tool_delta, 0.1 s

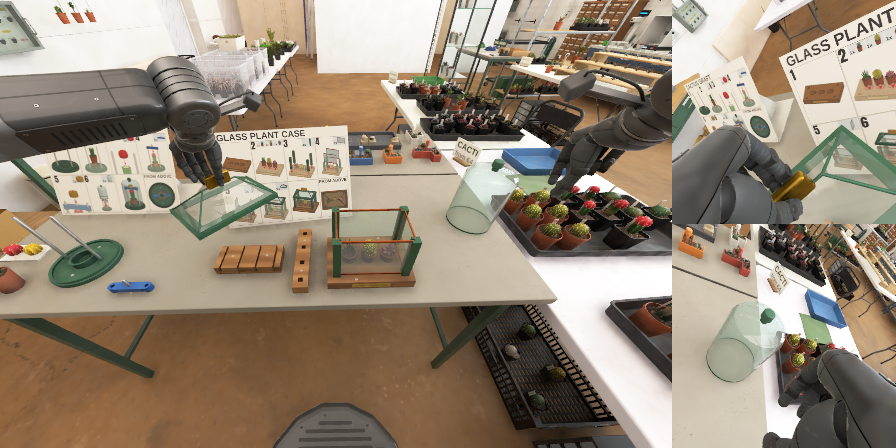R 413 237 355, 0 100 0, 47 0 88, 16, tips 15 25 124, 15 69 126, 6 43 74, -10 40 66, -22 39 60. L -270 277 440, -4 100 4, 65 6 -76, 7, tips 16 -35 125, 21 -57 127, 4 -56 125, -13 -52 122, -28 -52 109. Base. Head -1 40. Camera 537, 0 69 72, 100 0 0

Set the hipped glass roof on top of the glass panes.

R500500500500500500501t500500500i500499500m500500500r500500500l500500500 L537540493499501515493t500481493i499512496m500504499r501503499l500500500 E500500
